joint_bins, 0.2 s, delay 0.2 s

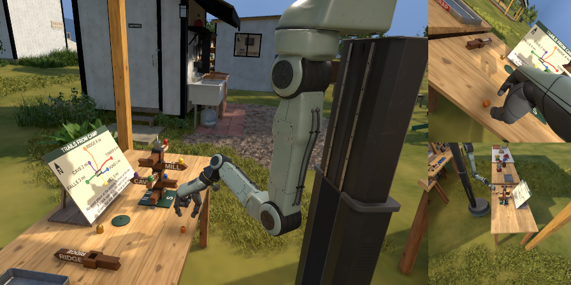R joints 64 -6 108 33 -80 -57, 361 -296 88, 3 0 -100, 99 -10 3, 20, tips 20 29 148, 20 84 150, 8 52 89, -14 49 80. Torso joints 715. Base. Camera 341 668 740, -8 -94 -33, -100 7 5

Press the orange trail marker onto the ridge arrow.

126 128 121 128 135 126 44 128 128 128 128 128 128 128 128 128 128 128 128 128 128 128 128
